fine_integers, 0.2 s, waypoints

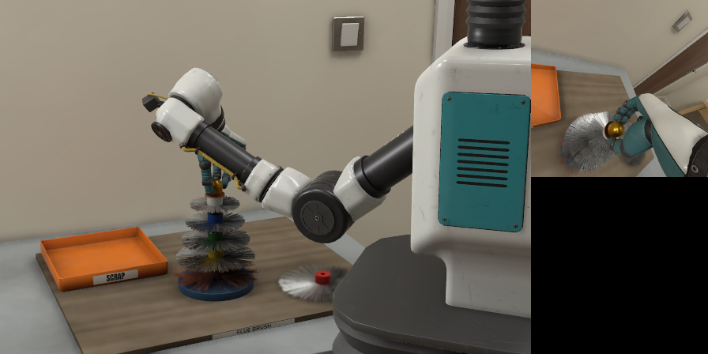R 537 -396 982, 0 0 -100, -1 -100 0, 32, tips 15 23 125, 23 70 126, 6 70 125, -10 40 66, -22 39 60. Base. Camera -97 1001 1468, 34 -89 -29, -93 -36 0
53710,-39630,98202,-31367,80,-63,3173,1511,2315,12458,2330,6987,12587,597,6990,12525,-1013,4002,6587,-2171,3883,5955,0,0,0

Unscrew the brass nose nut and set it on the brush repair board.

53714,-39489,98235,-31423,1380,12,3177,1481,2266,12374,2327,6981,12588,596,6906,12510,-1023,4056,6527,-2144,3870,5959,0,2,-3
